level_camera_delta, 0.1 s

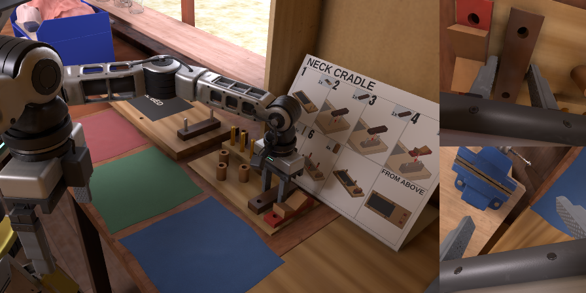R -191 362 358, 0 100 0, 8 0 100, 110. L 133 597 703, 0 100 0, -62 0 79, 41. Base. Camera 1517, 1 56 83, 100 -1 0

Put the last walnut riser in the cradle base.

L500509500500500500500 B500500500
